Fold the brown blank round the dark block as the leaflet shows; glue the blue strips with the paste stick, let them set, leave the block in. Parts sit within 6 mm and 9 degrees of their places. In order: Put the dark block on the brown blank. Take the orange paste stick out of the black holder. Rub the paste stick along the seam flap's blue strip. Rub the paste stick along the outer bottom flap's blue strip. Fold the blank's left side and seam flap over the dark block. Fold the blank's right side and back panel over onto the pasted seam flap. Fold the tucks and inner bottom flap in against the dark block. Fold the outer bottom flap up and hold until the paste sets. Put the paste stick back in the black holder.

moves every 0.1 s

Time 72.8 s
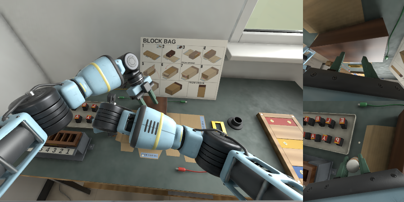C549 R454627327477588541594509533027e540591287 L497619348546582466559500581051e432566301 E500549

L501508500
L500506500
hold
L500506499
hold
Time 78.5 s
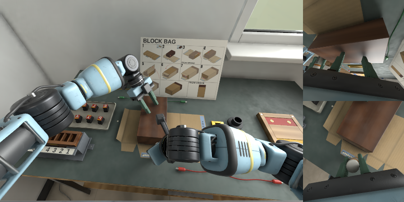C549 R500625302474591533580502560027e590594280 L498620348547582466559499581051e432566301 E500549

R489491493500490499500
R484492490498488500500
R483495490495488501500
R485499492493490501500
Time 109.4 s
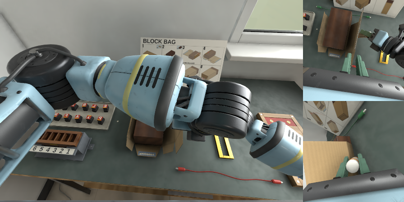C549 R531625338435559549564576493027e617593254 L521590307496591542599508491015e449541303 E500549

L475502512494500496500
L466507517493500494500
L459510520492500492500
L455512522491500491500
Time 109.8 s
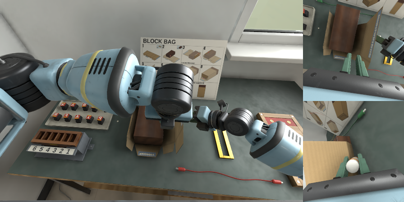C549 R531625338435559549564576493027e618593254 L506593315505595531600498490015e429545304 E500549

L455513521490500492500
L454515521490500492500
L455515520491501492500
L455516519490502492500
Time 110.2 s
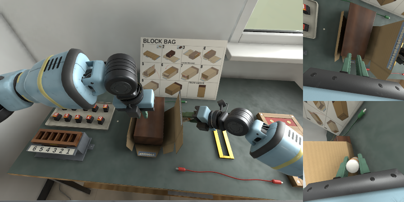C549 R531625338435559549564576493027e618593254 L486599324517597518598484490015e404553298 E500549

L455517519490502492500
L455518519490501492500
L455519519491501492500
L458521520492502493500
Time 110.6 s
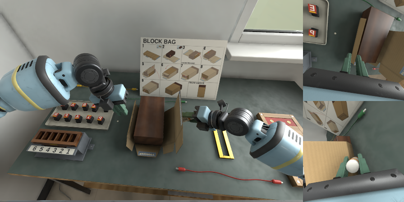C549 R531625338435559549564576493027e618593254 L466607332530595503595471491015e387559289 E500549

L464528521493502494500
L472534522495501496500
L482539520
L493541516
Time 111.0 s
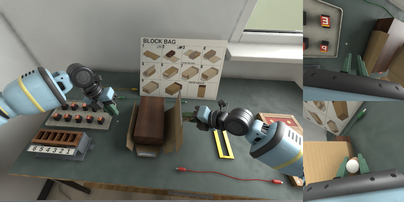C549 R531625338435559549564576493027e618593254 L456622341534594497593465492015e385566285 E500549

L505538509e513514505
L516531503500500500500e515512506
R498498500 L525519499500500499500e516510507
R495495501 L531508497500500497500e516508507
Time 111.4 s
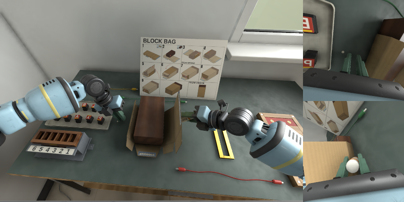C549 R530625338435559549564576493027e618593254 L464633342536593496593464492015e391571287 E500549

R493490501 L534497497500500495500
R492485501500500499500 L533490497500500493500
R489487501 L526489498500500493500
R487493501500500498500 L516492498500500495500
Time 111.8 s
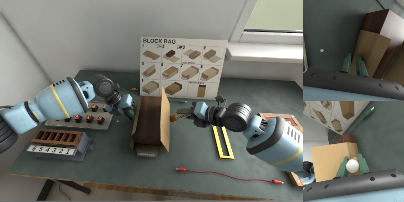C549 R526620338436559549565576493027e616593257 L476630341544590496589456492015e396573289 E500549

R488497501500500498500 L508494499500500497500
R490498501500500498500
R493499500
R496499500
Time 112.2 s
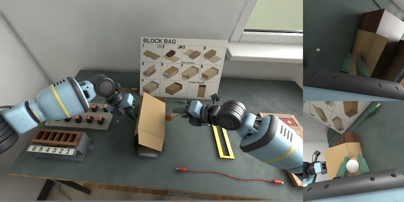C549 R523619339438561549567574493027e612595259 L477629341545589496589455492015e397573289 E500549

R498499500
hold
hold
R502493499
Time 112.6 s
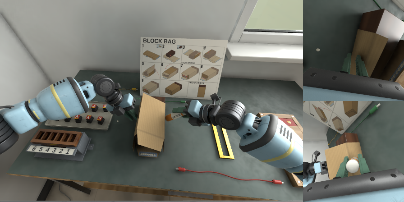C549 R522619339438561549567574493027e612595260 L477629341545589496589455492015e397573289 E500549

R505487499500499500500
R503485500
R498487501499500498500 L501500500
R491488501499500497500
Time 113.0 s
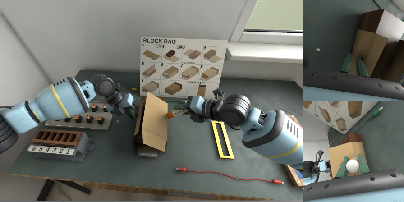C549 R523612339439563548569572493027e613592261 L477629341545589496589455492015e397573289 E500549

R487488501500500496500
R484491501500500496500e488498516
R483494502500500497500
R478496502499500497500
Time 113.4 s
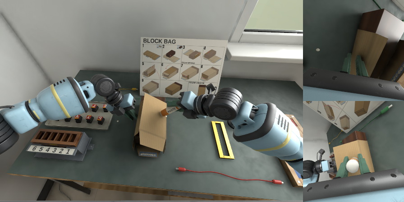C549 R515609340442566548572569493027e608592268 L477629341545589496589455492015e397573289 E500549

R473497502499500496500
R469499503
R469500503
R473503502 L500500500500499500500
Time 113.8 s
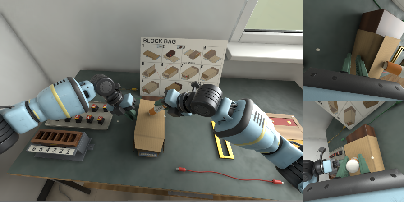C549 R502609341444568547574566493027e597594275 L477629341545589496589455492015e397573289 E500549

R478503502
R481505502
R484505502
R487504501
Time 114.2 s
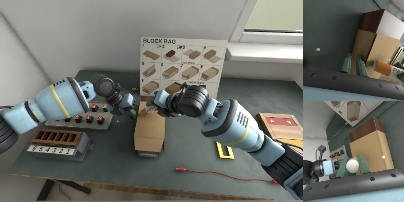C549 R495611341444568547574566493027e589596278 L477629341545589496589455492015e397573289 E500549

R490503501
R494504501
R497505500
hold
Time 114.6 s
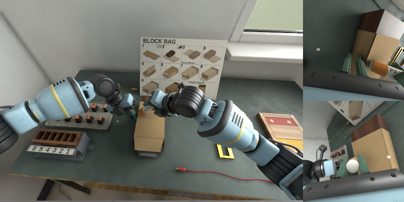C549 R492611342443567548574567493027e586597278 L477629341545589496589455493015e397573289 E500549

hold
Le499495502
Le498487505
Le498482506
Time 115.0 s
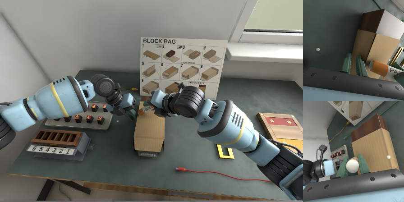C549 R492611342443567548574567493027e586597278 L477628341545589496589455493015e396571290 E500549

Le499481506
Le500481506
Le500481506
hold
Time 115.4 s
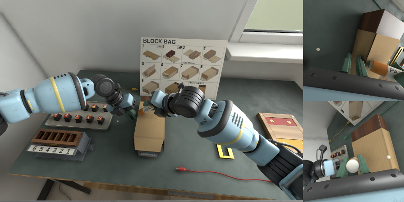C549 R492611342443567548574567493027e586597278 L477629341545589497589455493015e396563293 E500549

hold
Le500497501
hold
hold
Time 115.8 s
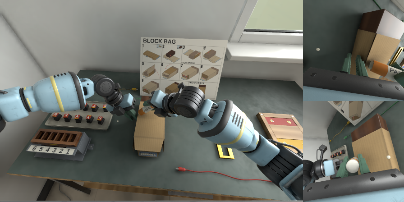C549 R492611342443567548574567493027e586597278 L477628341545589497589455492015e396561293 E500549

hold
hold
hold
hold
hold
hold
hold
hold
hold
hold
hold
hold
hold
hold
hold
hold
L500501500
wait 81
R504497498500500501500 L494499500499500499500
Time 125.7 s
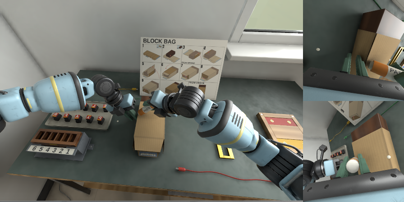C549 R492611342443567548573567493027e586597278 L477629341545589496589455492015e396561293 E500549

R508489495500500503500e512496497 L488497500499500497500
R514485489501501504500 L485496499500500496500
R520489483503502504500 L487496496501500496500
R527495476504503505500 L490496490502500496500
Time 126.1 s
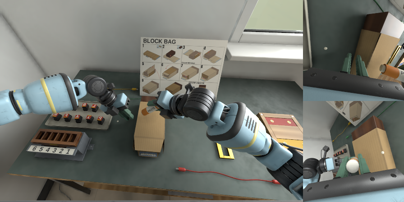C549 R498607337441563550570571493027e594597274 L472627340549587496586450492015e391562290 E500549

R533496471504504505500 L494496485503500496500
R536498468504505505500 L498496479504500495500
R535501468504504505500 L502495474505500494500
R534506467503503504500e540493454 L503495469507501493500
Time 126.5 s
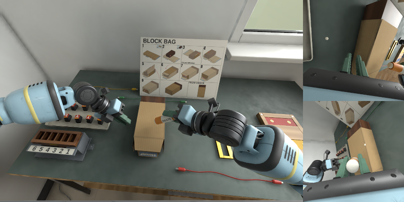C549 R513606324440555557564577493027e610599257 L470625331556583502583445489015e382562283 E500549

R533511467502502502500e538487455 L503494467507501492500
R531518467501501501500e534484455 L502495466507501492500e478499478
R528522468e530481456 L503495468507501493500
R522524473e522483463 L503495472506501494500
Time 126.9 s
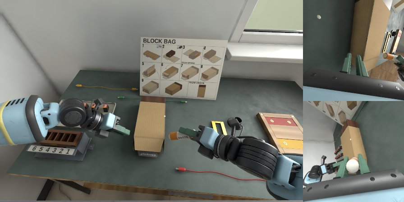C549 R526612310439553560562578494027e625592238 L472623318564576510576438481015e372562274 E500549

R515525480e513489472 L502496476505500494500
R506526489e503501482 L501497480504500495500
R499524496e495509490 L501497484503501496500
R496519499e493510495 L501498489502501497500
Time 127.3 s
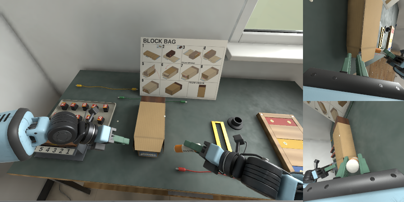C549 R529623304439553559562578494027e627591229 L472622308570570514571434477015e367562268 E500549

R496513500e494508498 L501498493
R498507500e497504499
Re499502500 L500500498500500500500
L500500500
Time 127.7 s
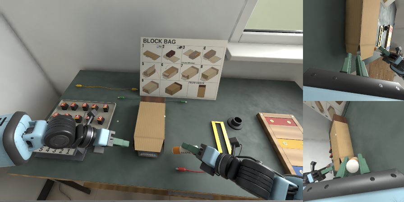C549 R528626304439553559562578494027e625593228 L472621306571569515570433476015e367563267 E500549

hold
L500500501500500500540
R500501499500500501500 L502501501500500500540
R499503499 L504502501500500500537
